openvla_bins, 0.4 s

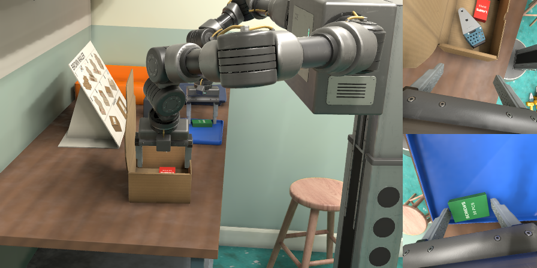R 1 -49 2133, -4 95 31, -99 0 -12, 81. L -90 65 1427, -5 72 69, 100 2 5, 100. Base. Camera 653, 4 -95 -32

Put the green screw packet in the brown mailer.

128 129 129 128 130 128 180 128 128 128 128 128 128 232 128 128 128
